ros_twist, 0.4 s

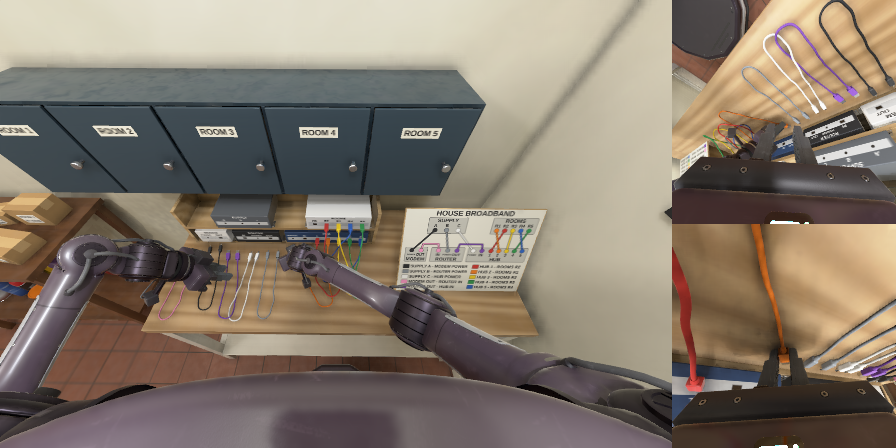R 555 167 17, 49 30 -82, -52 85 0, 14. L 410 318 184, 32 -33 -89, 71 70 0, 25. Base. Head 0 52. Camera 130 3 769, 61 0 -79, 0 -100 0

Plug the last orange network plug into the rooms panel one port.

right_twist: {linear: {x: 0.000, y: -0.014, z: 0.103}, angular: {x: 0.00, y: 0.00, z: -0.08}}
right_gripper: {position: 0.000}
left_twist: {linear: {x: 0.000, y: 0.000, z: 0.000}, angular: {x: 0.00, y: 0.00, z: 0.00}}
left_gripper: {position: 0.025}
cmd_vel: {linear: {x: 0.000, y: 0.000}, angular: {z: 0.000}}
head: {pan: 0.00, tilt: 0.00}
